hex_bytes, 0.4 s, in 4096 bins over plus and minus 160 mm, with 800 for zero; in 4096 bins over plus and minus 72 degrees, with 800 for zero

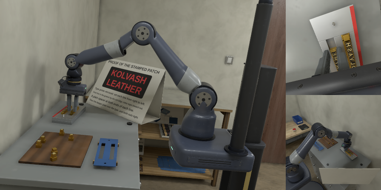R -292 380 1150, -1 100 0, -100 -1 7, 18. Base. Camera 1379, 3 23 97, 99 -11 0

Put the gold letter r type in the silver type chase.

B3475C71F7FF7FAA29CF2800800800
